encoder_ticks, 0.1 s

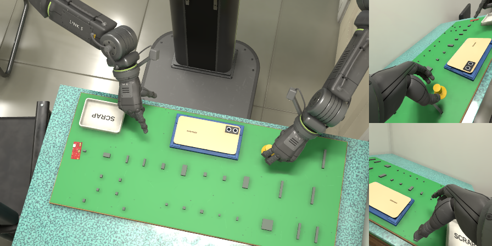R joints 19 40 -63 122 2 -58 83, 401 -36 88, 5 42 -91, 100 1 7, 60, tips 13 -11 103, 13 88 104, 5 36 62, -9 33 56, -18 33 50. L joints -7 54 -14 104 71 -45 -8, 417 285 59, -11 -25 -96, -92 40 0, 33, tips 12 -17 104, 20 -63 105, 5 -62 105, -8 -34 56, -18 -33 50. Torso joints 898. Base. Camera 871 204 1462, -32 -10 -94, -22 98 -3
2266,2500,1330,3437,2065,1386,2994,60,13,-11,103,13,88,104,5,36,62,-9,33,56,-18,33,50,1972,2665,1886,3234,2851,1532,1956,33,12,-17,104,20,-63,105,5,-62,105,-8,-34,56,-18,-33,50,898,0,0,2048

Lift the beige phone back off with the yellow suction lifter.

2266,2500,1330,3437,2065,1386,2994,60,13,-10,103,14,89,104,5,36,62,-9,33,55,-18,33,50,1974,2645,1871,3214,2841,1544,1942,34,12,-16,105,20,-63,105,5,-62,106,-8,-34,55,-18,-33,50,898,0,0,2048
